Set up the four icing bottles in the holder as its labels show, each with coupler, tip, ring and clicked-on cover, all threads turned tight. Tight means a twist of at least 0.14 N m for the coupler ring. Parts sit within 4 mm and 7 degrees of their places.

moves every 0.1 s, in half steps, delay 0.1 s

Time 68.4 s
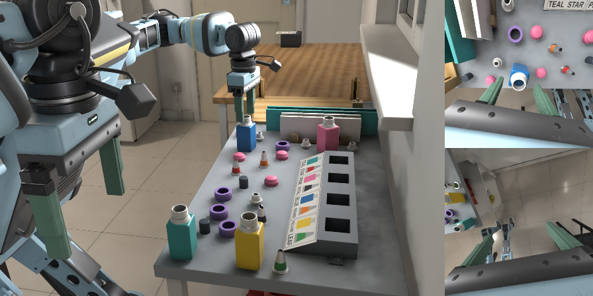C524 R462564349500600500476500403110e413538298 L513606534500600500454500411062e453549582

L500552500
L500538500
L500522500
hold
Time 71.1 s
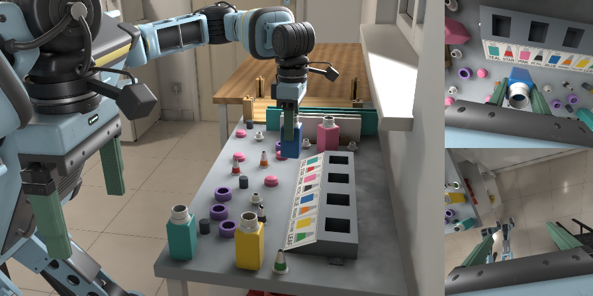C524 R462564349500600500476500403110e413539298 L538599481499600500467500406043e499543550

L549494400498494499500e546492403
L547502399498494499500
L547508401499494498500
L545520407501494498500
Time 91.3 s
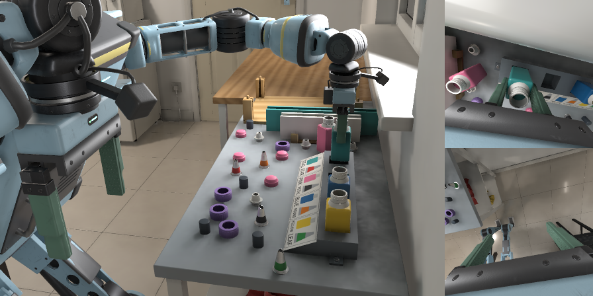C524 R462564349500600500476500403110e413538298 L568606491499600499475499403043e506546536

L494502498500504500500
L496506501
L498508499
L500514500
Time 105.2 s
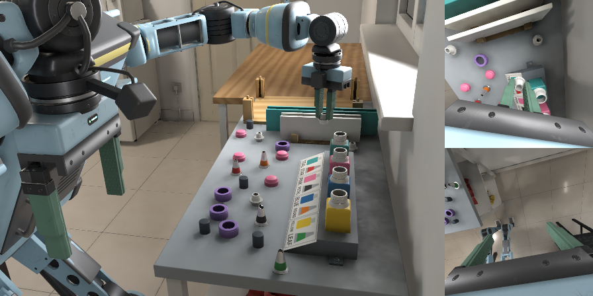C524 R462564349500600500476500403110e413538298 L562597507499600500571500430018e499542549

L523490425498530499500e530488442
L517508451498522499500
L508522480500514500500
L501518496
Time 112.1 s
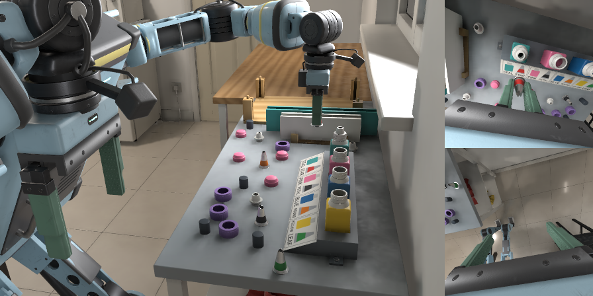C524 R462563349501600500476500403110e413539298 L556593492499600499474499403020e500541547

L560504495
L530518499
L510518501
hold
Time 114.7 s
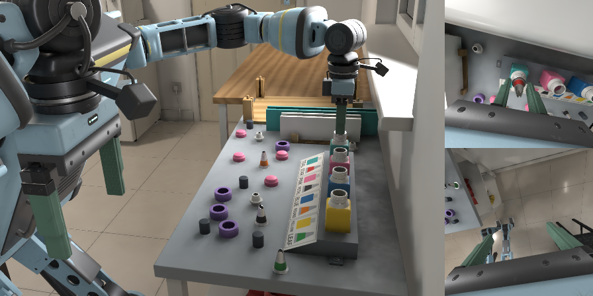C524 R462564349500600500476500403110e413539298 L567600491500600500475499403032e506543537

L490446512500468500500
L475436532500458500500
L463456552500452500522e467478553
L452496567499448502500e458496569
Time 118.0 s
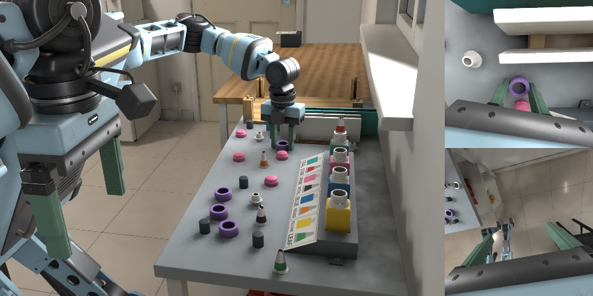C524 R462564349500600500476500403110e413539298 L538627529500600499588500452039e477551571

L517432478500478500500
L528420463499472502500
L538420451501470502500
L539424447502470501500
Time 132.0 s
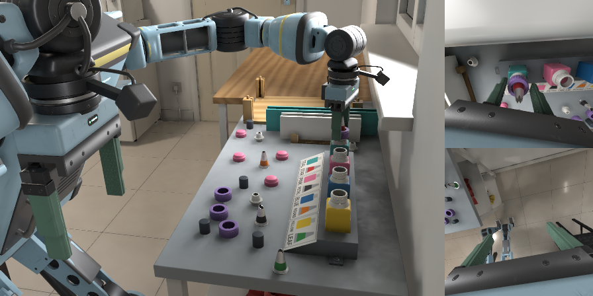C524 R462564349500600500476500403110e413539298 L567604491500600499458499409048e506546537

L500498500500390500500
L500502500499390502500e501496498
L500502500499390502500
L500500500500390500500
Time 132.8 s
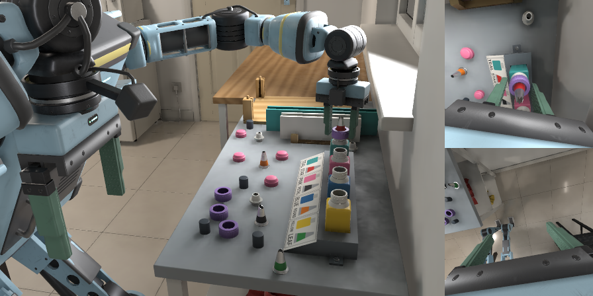C524 R462564349500600500476500403110e413538298 L567604491500600500584500446048e506544537

L500498500500500500487
L500500500
hold
hold
L500500500500508500495
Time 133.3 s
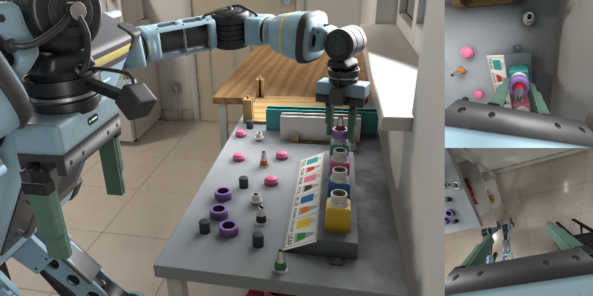C524 R462564349500600500476500403110e413539298 L567603491500600500584500446038e506544537

L500500500500548500500
L500500500500588500500
L500500500498606499500e500500500
L500500500499610498500
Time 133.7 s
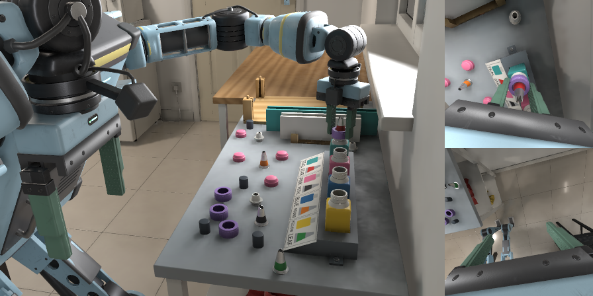C524 R462564349500600500476500403110e413539298 L567603491499600500561500420038e506545537

L501500498499612498500
L501500498500612500500
L501500498498610499500e502500499
L501500498498610499500
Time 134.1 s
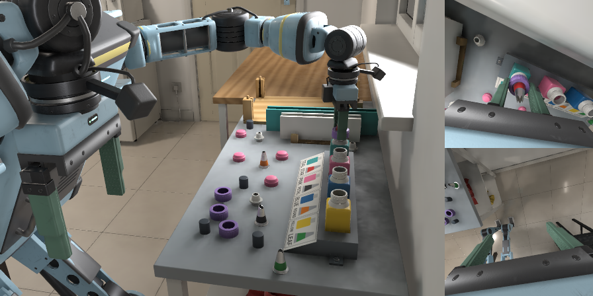C524 R462564349500600500476500403110e413538298 L567603491499600500482500402038e506545537

L499502498498610499500
L499500498498610499500e497500503
L499502498498612499500
L501502498498612499500
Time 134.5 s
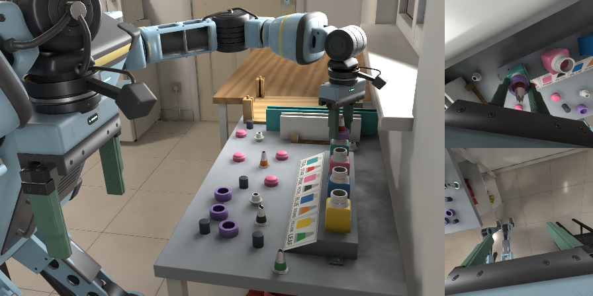C524 R462563349500600500476500403110e413538298 L567604491500600500415500447038e506546537

L499502498498610499500e502500499
L499502498500610500500
L499502498500610500500
L499502498498612499500e499502502
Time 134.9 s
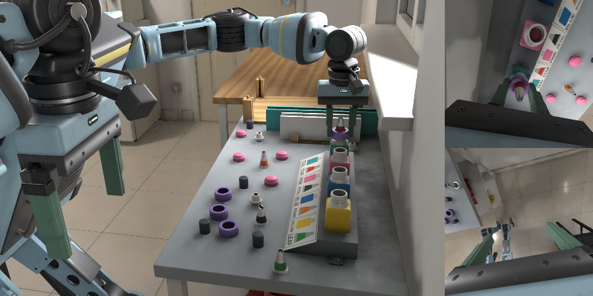C524 R462564349500600500476500403110e413539298 L567604491500600500404500527038e506546537

L501502498498612499500
L501502498498612499500
L501502498498610499500e500500500
L499502498499610498500
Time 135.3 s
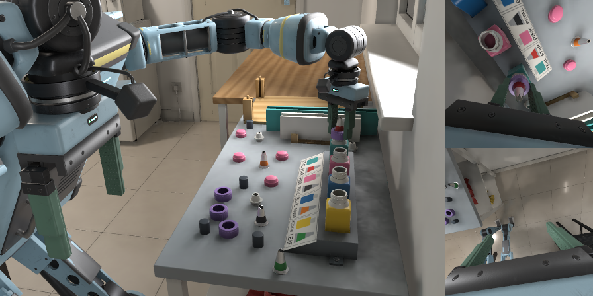C524 R462564349500600500476500403110e413539298 L567604491499600500456499590038e506547537

L499502498499610498500
L501502498498604499500
L501502498498564501500e500500500
L499502498498522501500
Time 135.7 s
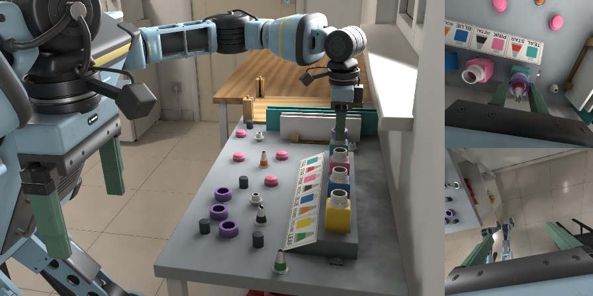C524 R462564349500600500476500403110e413538298 L567604491500600501535499594038e506547537

L499502498498504499500
hold
hold
L500502500498500501510
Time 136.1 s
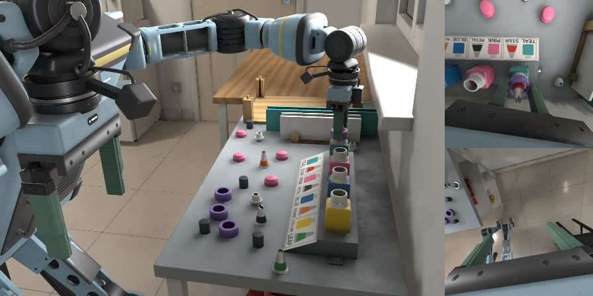C524 R462564349500600500476500403110e413539298 L567604491500600500545500589038e506547537

hold
hold
L500498500
L500498500500492500500
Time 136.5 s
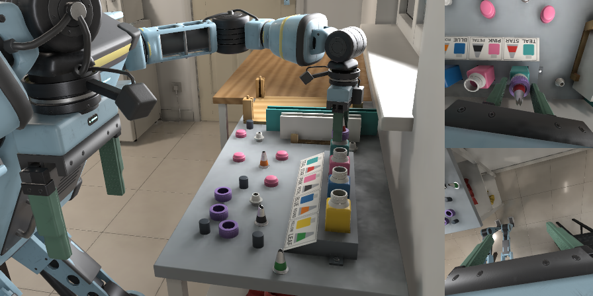C524 R462564349500600500476500403110e413539298 L567604491499600499545501589048e506547537

L500500500500452500500
L500500500500412500500e500494500
L500500500502394501500
L500500500502390501500
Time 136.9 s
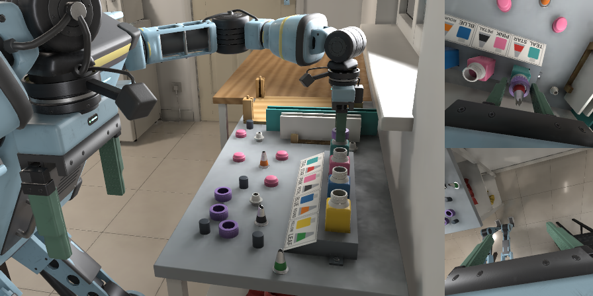C524 R462564349500600500476500403110e413538298 L567604491500600499512501599048e506547537

L500502500499388502500
L500498500499390502500e500498500
L499500502500390500500
L500500500500390500500e502494499
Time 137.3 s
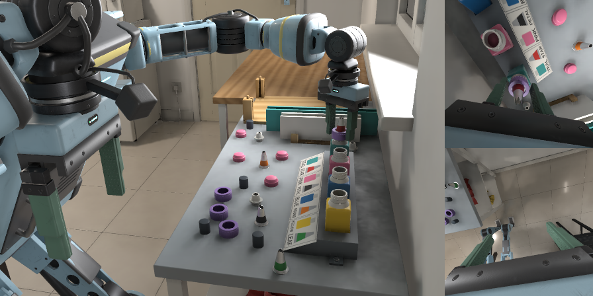C524 R462564349500600500476500403110e413538298 L567604491499600500435500576048e506547537

L500500500499390502500
L500500500499390502500
L500500500501388502500e498496499
L500500500502388501500
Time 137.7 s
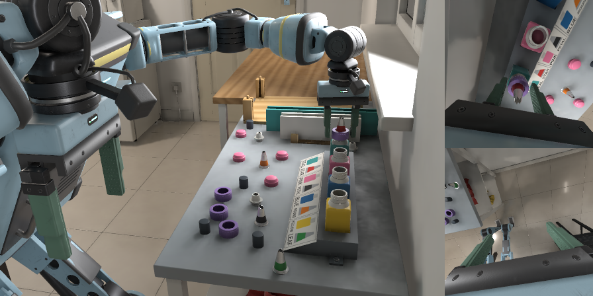C524 R462564349500600500476500403110e413539298 L567604491500600499400500502048e506546537

L500500500500390500500
L500502500499390502500e498496501
L500500500499390502500
L501498498500390500500
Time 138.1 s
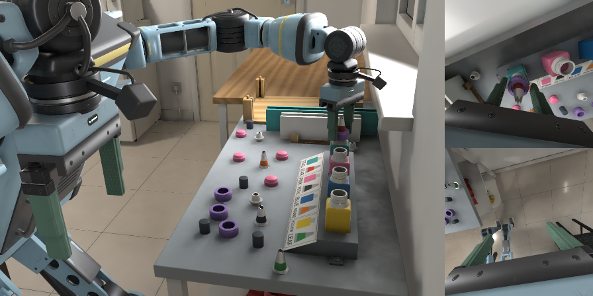C524 R462564349500600500476500403110e413538298 L567604491500600500431499427048e506545537

L500500500500388500500
L500500500499390502500e500498500
L499502502499390502500
L500500500500390500500e500492500
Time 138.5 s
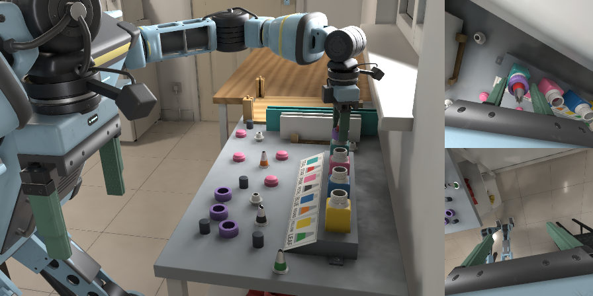C524 R462564349500600500476500403110e413538298 L567604491500600499508499400048e506545537

L500498500500388500500
L500498500499396502500
L500502500499436502500
L500500500500478500500
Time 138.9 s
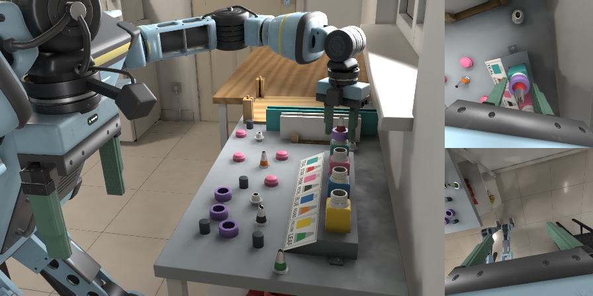C524 R462564349500600500476500403110e413538298 L567604491500600499578500438048e506545537

L500500500
L500500500500500500485
hold
hold
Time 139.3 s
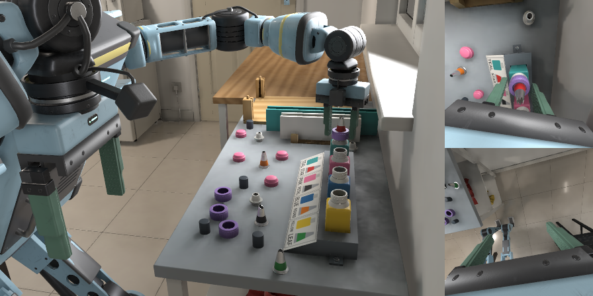C524 R462564349500600500476500403110e413538298 L567604491500600499584500446043e506545537

hold
L500500500500508500500
L500500500500548500492
L500500500501588498500e500494500
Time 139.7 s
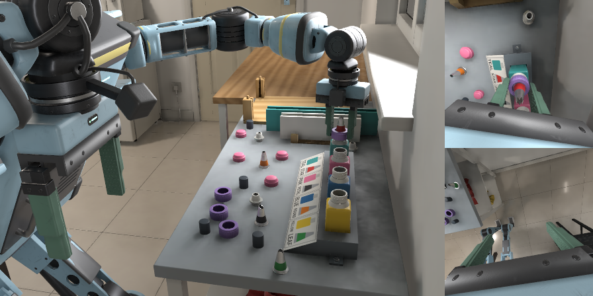C524 R462564349500600500476500403110e413538298 L567604491500600499583500444039e506545537

L500500500501606498500
L501500498500610500500
L501500498498612499500
L501500498498612499500e497500503
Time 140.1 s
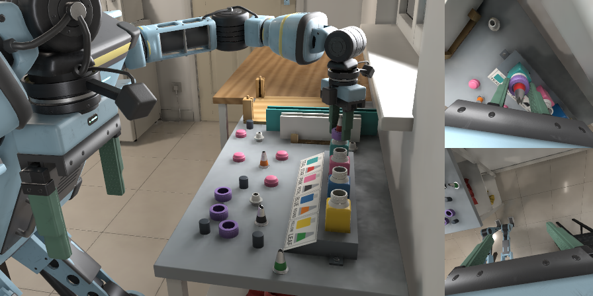C524 R462564349500600500476500403110e413538298 L567604491499600500524500403039e506545537

L501500498498610499500
L499500498498610499500
L499500498498610499500e499502502
L499500498498612499500
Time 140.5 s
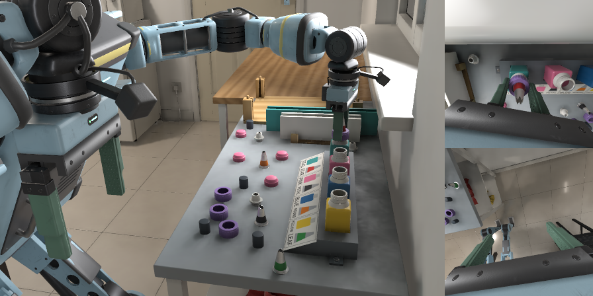C524 R462564349500600500476500403110e413538298 L567604491499600500444500417039e506546537

L501500498498612499500
L501500498498610499500e497500503
L499500498498610499500
L499500498498610499500
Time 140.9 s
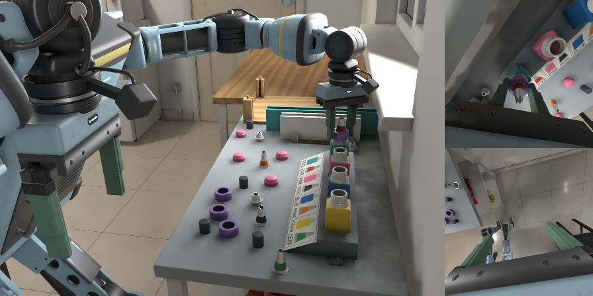C524 R462564349500600500476500403110e413538298 L567604491500600500401500486039e506546537

L500502500500610500500e498500501
L500502500501612498500
L500502500499612498500
L500502500499612498500e499502504
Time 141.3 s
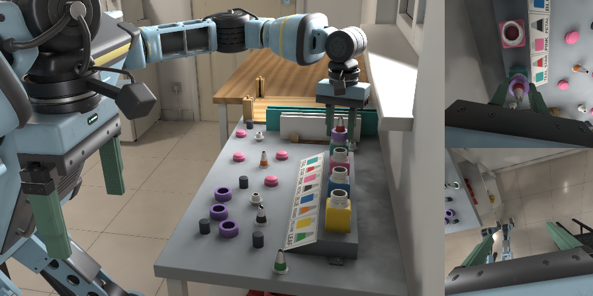C524 R462564349501600500476500403110e413538298 L567604491499600500423499564039e506546537

L501502498499610498500
L501502498498606499500
L501502498498598499500e500498500
L501502498498584499500
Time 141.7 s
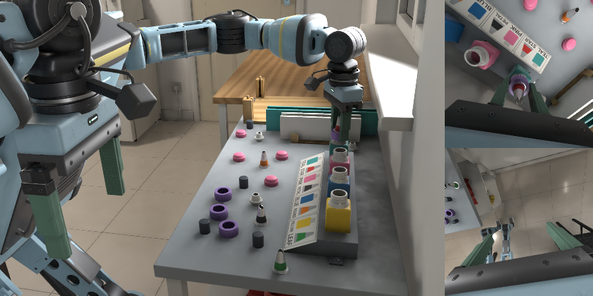C524 R462564349500600500476500403110e413538298 L567604491499600500495500600039e506547537

L501500498498552499490
L501500496498518499490
L501500496498504499500
hold
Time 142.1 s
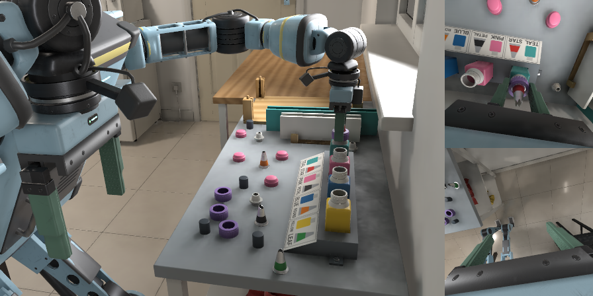C524 R462564349500600500476500403110e413538298 L567604491499600500533500594038e506547537

hold
L501500496498500499504
hold
hold
L500500500500500500500
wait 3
L501500498500500500510
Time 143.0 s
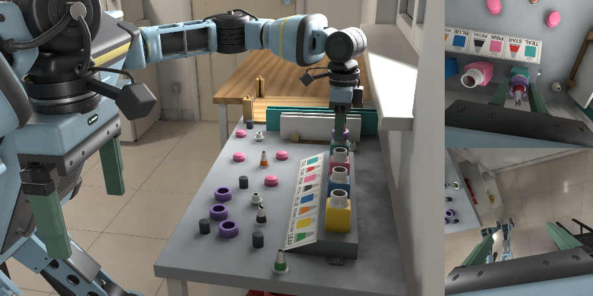C524 R462564349500600500476500403110e413538298 L567604491499600500534500594038e506547537

hold
hold
hold
L499500502498484499500
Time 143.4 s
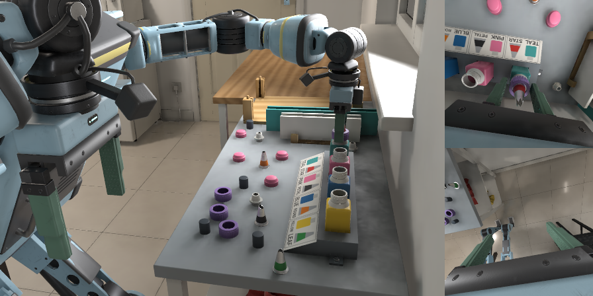C524 R462564349500600500476500403110e413538298 L567604491499600500534500594048e506547537

L500500500498450499500
L501500498500420500500
L501500498502408501500e498496499
L501500498500422500500
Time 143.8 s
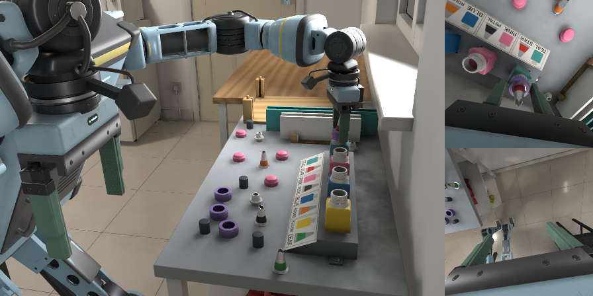C524 R462564349500600500476500403110e413538298 L567604491500600500492500600048e506547537

L500500500500458500500
hold
L500500500
L500500500499502502485
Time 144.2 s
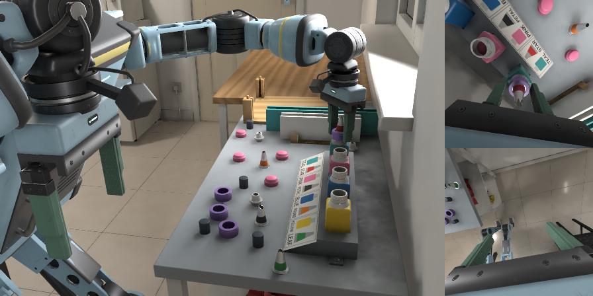C524 R462564349500600500476500403110e413538298 L567605491500600500465500594048e506547537

hold
L500500500500500500500
hold
L500500500500506500500
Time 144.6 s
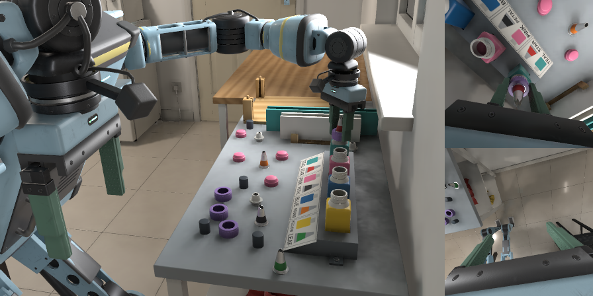C524 R462564349500600500476500403110e413538298 L567604491499600500465500594039e506547537

L500500500500520500491
L501500498500532500490
L501500498499540498490
L501500498499538498500
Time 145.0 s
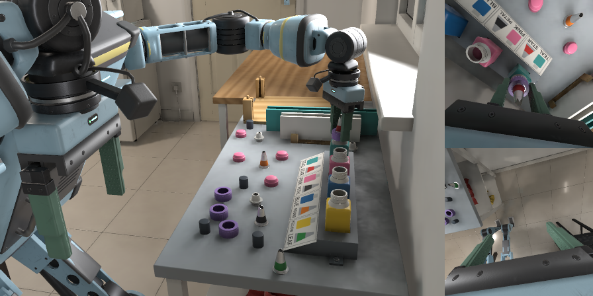C524 R462564349500600500476500403110e413538298 L567605491499600500481500598039e506547537

L501500498
L502500499498508499500
hold
L503500497500504500500
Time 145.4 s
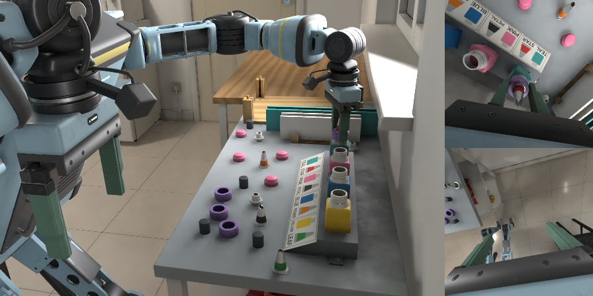C524 R462564349500600500476500403110e413538298 L567605491499600500493500600038e506548537

hold
hold
L500500500500500500500
hold
hold
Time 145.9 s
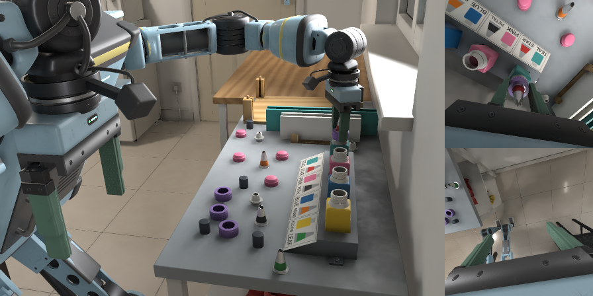C524 R462564349500600500476500403110e413538298 L567605491499600500493500600038e506548537

hold
L501500498500500500510
hold
hold
hold
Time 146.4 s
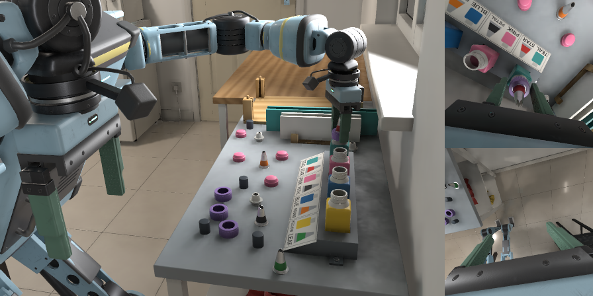C524 R462564349500600500476500403110e413538298 L567604491499600500493500600048e506548537

L499494502
L500470500499494498500
L499442502499484498500
L495418511500476500500
L486406525499470502500
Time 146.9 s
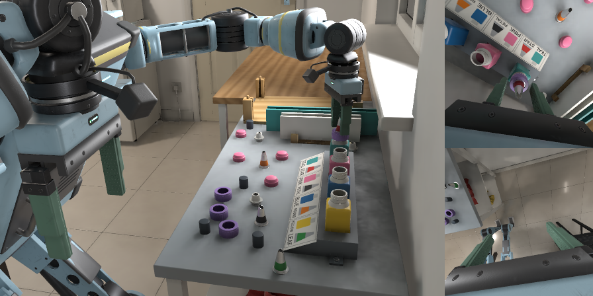C524 R462564349500600500476500403110e413538298 L567598491500600499488501599048e506545538

L473418548499466502500e478462539
L460440569502466501500
L451466585502468501500
L447486592499468502500
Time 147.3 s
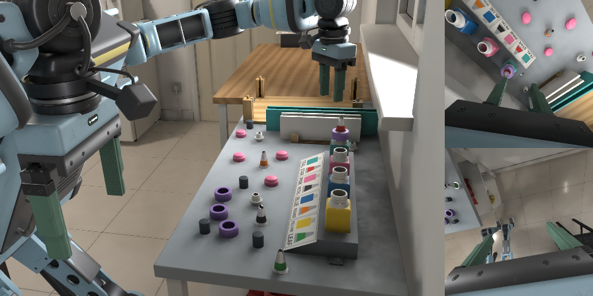C524 R462564349500600500476500403110e413538298 L562581501500600500464500593048e501538546

L446494594499466502500
L446494594500466500500
L446492594500468500500
L446492594499468502500
